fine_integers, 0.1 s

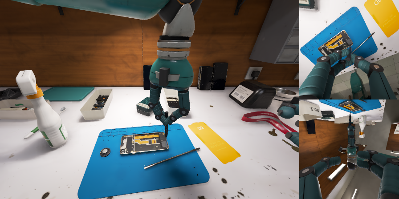R 338 -223 932, 50 87 0, -87 50 -1, 33, tips 0 -26 130, 12 25 131, -12 24 131. L 425 -45 871, 0 1 -100, -50 -87 -1, 0, tips 0 9 145, 12 -7 147, -12 4 143. Base. Head -1 29. Camera 199 -1 1047, 88 -1 -48, -1 -100 0
33814,-22252,93211,-8205,14108,8117,3343,0,-2597,12968,1151,2467,13113,-1151,2445,13069,42465,-4540,87071,-30267,8068,-31,0,0,925,14505,1151,-688,14660,-1152,353,14292,0,0,0,-102,4976

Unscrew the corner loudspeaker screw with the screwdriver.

33835,-22228,93202,-8205,14109,8116,3367,0,-2563,12999,1152,2476,13104,-1151,2495,13050,42864,-4805,87056,-27422,15155,-64,0,0,-292,13927,1151,1093,13771,-1151,572,14199,-7,-6,1,-102,4946
